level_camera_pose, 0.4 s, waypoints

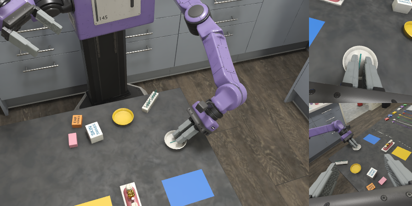R -261 503 642, 82 46 -33, -37 -1 -93, 94. L 117 801 549, -70 64 -31, -40 -1 91, 14. Camera 1643, 4 76 65, 100 -5 0
R435626410582546467463499407094 L529700387430564469460499591014

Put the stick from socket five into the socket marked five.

L529700387430564469460499591010
